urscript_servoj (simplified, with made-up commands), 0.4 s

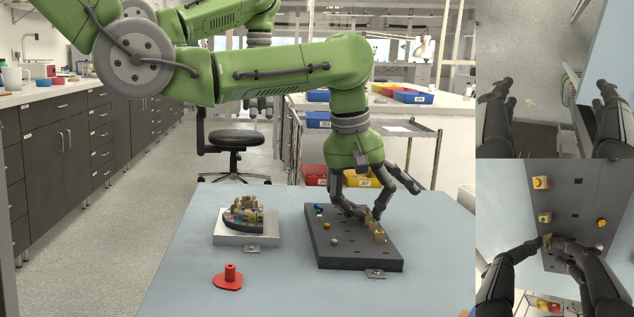R joints -14 10 21 65 156 97 -8, 581 -49 38, 22 16 -96, -97 16 -20, 8, tips 18 -23 147, 18 1 141, -18 8 146, -18 -99 132. L joints 20 -21 74 57 54 -140 124, 453 333 157, 0 0 -100, 0 -100 0, 126, tips 18 74 147, 18 -74 147, -18 -74 147, -18 74 147. Torso joints 838. Base. Camera 307 -755 298, 9 97 -24, 100 -9 2
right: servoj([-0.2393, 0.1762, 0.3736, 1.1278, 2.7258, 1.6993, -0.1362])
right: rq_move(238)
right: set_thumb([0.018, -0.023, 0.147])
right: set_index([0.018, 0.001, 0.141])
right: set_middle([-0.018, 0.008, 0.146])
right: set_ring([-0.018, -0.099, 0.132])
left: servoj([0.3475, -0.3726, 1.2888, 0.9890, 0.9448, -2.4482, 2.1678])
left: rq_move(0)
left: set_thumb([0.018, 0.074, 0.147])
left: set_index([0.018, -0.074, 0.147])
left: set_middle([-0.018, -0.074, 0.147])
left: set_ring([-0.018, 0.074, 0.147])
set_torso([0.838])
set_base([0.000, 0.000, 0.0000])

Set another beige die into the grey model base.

right: servoj([-0.2393, 0.1467, 0.4406, 1.1646, 2.6801, 1.8043, -0.1838])
right: rq_move(255)
right: set_thumb([0.018, -0.012, 0.143])
right: set_index([0.018, -0.010, 0.136])
left: servoj([0.3476, -0.3681, 1.2625, 0.9990, 0.9276, -2.4248, 2.1504])
set_torso([0.845])
